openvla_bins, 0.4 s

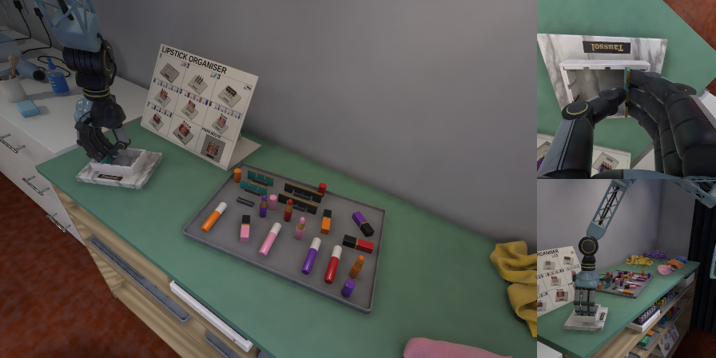R -469 -82 841, -20 74 65, -97 -23 -4, 0, tips 0 -12 176, 30 11 178, 0 11 178, -30 11 178. Camera 581, 8 -76 -65

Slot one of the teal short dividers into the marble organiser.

128 129 129 128 128 128 0 128 122 131 128 132 129 128 131 129 128 131 129
